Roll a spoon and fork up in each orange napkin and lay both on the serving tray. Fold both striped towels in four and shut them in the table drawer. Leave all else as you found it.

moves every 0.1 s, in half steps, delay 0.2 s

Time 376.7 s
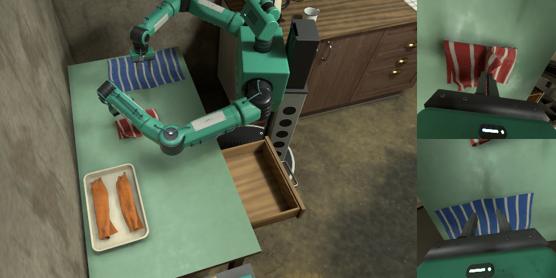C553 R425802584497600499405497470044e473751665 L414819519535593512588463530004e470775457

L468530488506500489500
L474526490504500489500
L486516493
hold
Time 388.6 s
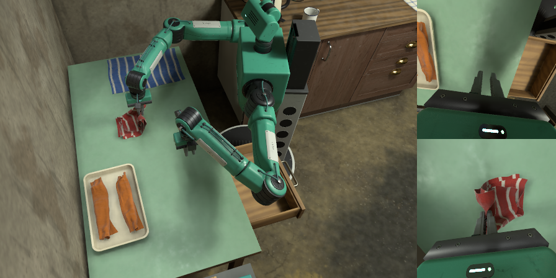C553 R424810522498600499404497473004e465755607 L487783445500600504596499529018e559767399

R478444499501514497500e512476462
R485450505501516497500
R491452508500520500500
R499458513500526500500
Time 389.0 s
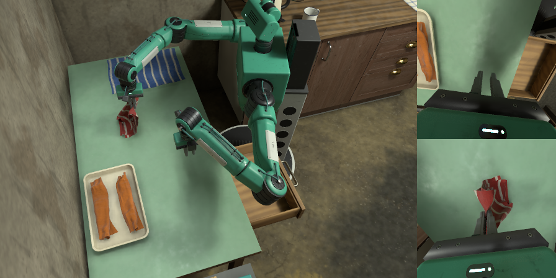C553 R418798521500600500401500483004e467749601 L487783445500600504596499529018e560767399

R503460516501530502500
R505462517501530502500
R509464516500530500500
R512468517498528501500
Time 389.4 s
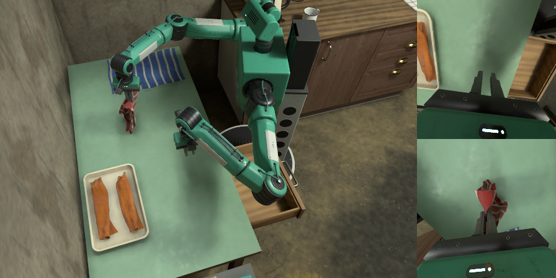C553 R417790524500600500400500502004e467745602 L487783445500600504596499528018e560767399

R512474517498524501500
R515480520500520500500e502484519
R521486519500520500500
R528490523500524500500
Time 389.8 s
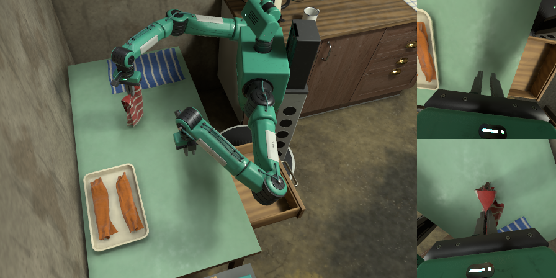C553 R419784527500600499402500521004e467742607 L487783445499600504596499529018e560767399

R531496526500526500500
R534498527500528500500
R536498528500532500500
R539498529500534500500e503488540
